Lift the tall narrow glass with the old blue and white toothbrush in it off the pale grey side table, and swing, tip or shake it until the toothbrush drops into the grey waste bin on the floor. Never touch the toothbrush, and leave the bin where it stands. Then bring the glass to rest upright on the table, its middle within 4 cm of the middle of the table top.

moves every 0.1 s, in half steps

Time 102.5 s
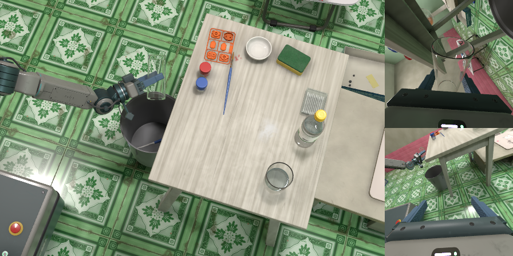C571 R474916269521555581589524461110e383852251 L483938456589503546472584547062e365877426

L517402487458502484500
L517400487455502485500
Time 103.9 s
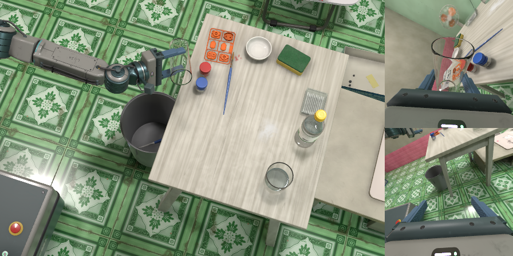C571 R474916269521555581589524461110e383852251 L502889445590520539497592461062e367865448

L572448457455494489500
L576458455455494489500
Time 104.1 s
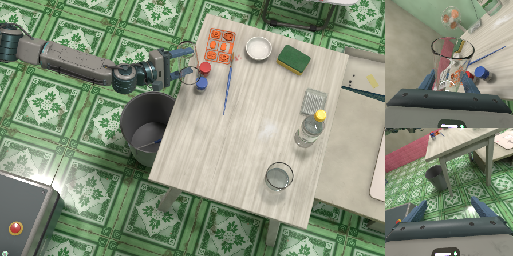C571 R474916269521555581589524461110e383852251 L509883440590523538502584446062e373866445

L579466454455492489500
L580474452455492489500
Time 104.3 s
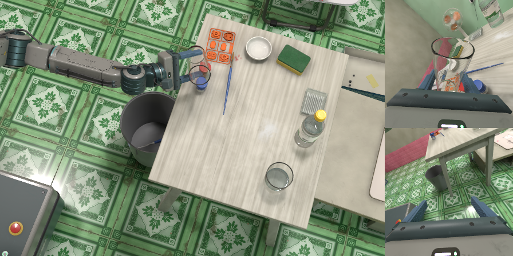C571 R474916269521555581589524461110e383852251 L516880437590525536505576435062e379867440

L583482451457492491500
L584488450457490491500
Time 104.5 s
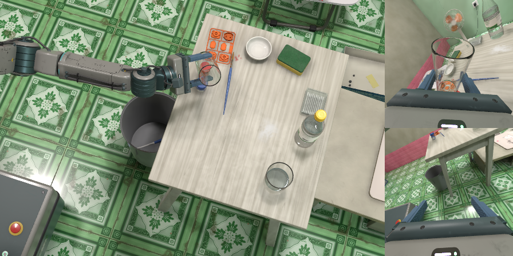C571 R474916269521555581589524461110e383852251 L523879433589527535509566426062e386867434

L584492450456490492500
L584494450456490492500
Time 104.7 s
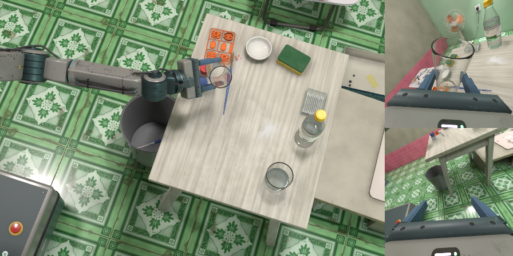C571 R474916269521555581589524461110e383852251 L531879429589530534513556418062e393867427

L582498449456490492500
L582500449456488492500
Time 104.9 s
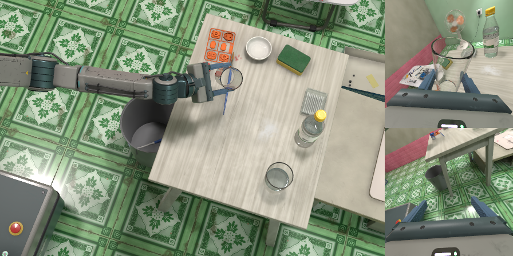C571 R474916269521555581589524461110e382852251 L538879424589533533516544412062e400866421

L581504450456486492500
L583508451456486492500
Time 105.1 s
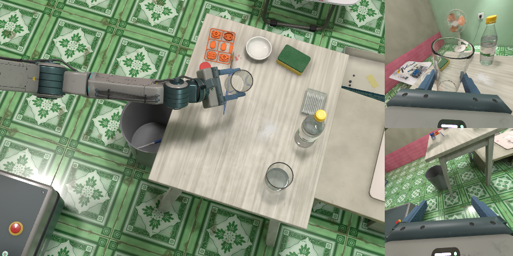C571 R474916269521555581589524461110e382852251 L544880421588534532519535408062e407864414

L579520454456486492500
L573534455457486493500
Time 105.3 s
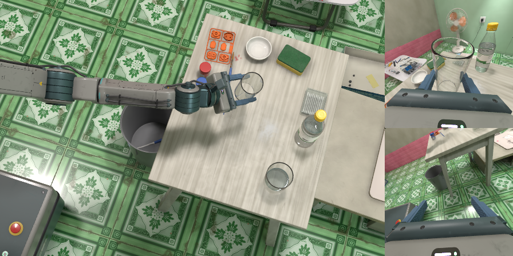C571 R474916269521555581589524461110e382852251 L553881416588537531525519405062e414860408

L556558464465488493500
L539578474474492496500
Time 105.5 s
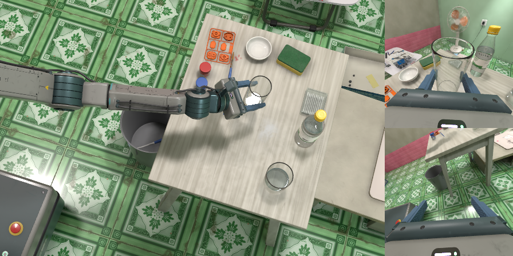C571 R474916269521555581589524461110e382852251 L559886413587539530529507405062e420855402

L520586486485496498500
L507578492
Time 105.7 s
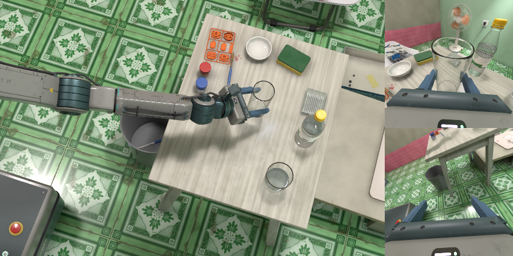C571 R474916269521555581589524461110e382852251 L561892412587540529531502405062e425851398

L498558496
L495538497
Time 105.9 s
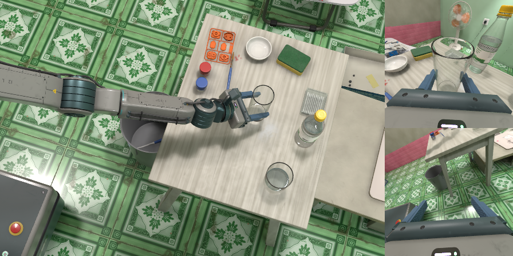C571 R474916269521555581589524461110e382852251 L562900411587540529531500405062e428847396

L494518499
hold
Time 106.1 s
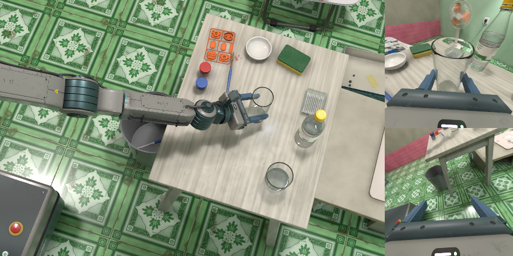C571 R474916269521555581589524461110e382852251 L562902411587540529531500405062e430844395

L492500498
hold
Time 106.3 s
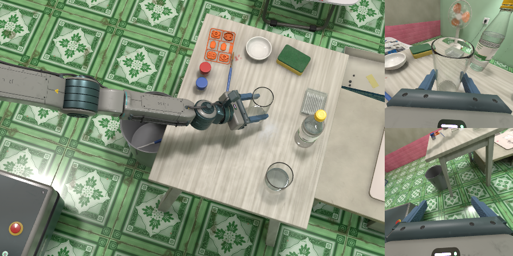C571 R474916269521555581589524461110e382852251 L562902411587540529531500405062e431844395

hold
L494500499499500502531
hold
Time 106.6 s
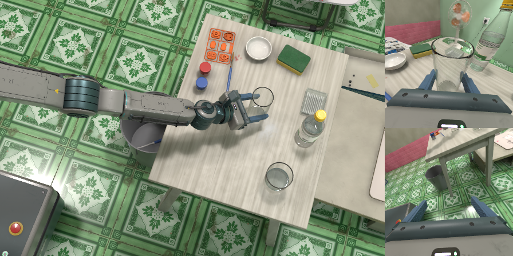C571 R474916269521555581589524461110e382852251 L562902411587540529531500405062e431844395

hold
hold
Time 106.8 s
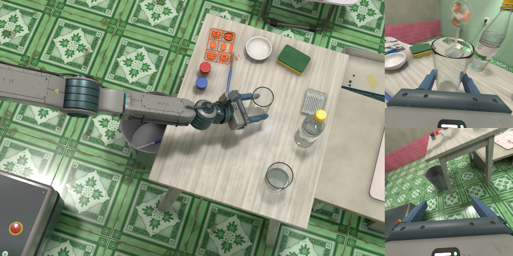C571 R474916269521555581589524461110e382852251 L562902411587540529531500405062e431844394

hold
L494498499
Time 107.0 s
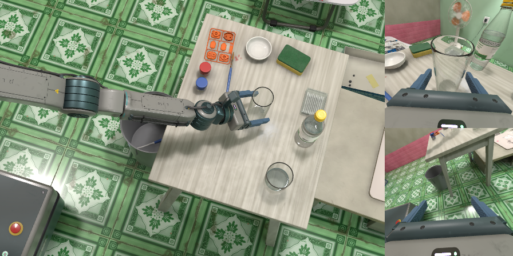C571 R474916269521555581589524461110e382852251 L562903411587541528531500405093e431844394

hold
hold
hold
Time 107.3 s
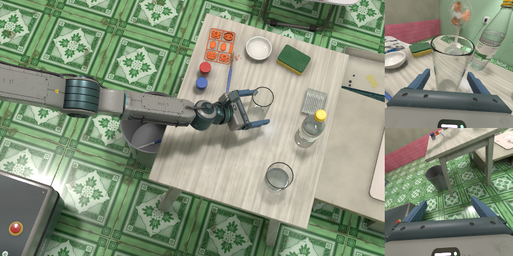C571 R474916269521555581589524461110e382852251 L562903411587541528531500405093e431844394

L491492499
L485490498
